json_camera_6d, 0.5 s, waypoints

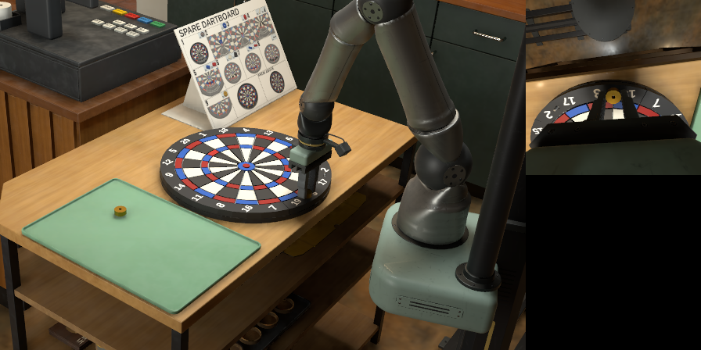R 103 35 1899, -7 86 50, -60 36 -71, 27. Base. Camera 1029, 7 -86 -50
{"arm": {"position": [0.103, 0.035, 1.899], "rotation": [0.799, 0.350, -0.490, -0.597, 0.364, -0.714], "gripper": 0.027}, "base": [0.000, 0.000, 0.000]}

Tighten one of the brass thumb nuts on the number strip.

{"arm": {"position": [0.103, 0.035, 1.900], "rotation": [0.819, 0.336, -0.465, -0.569, 0.376, -0.731], "gripper": 0.042}, "base": [0.000, 0.000, 0.000]}
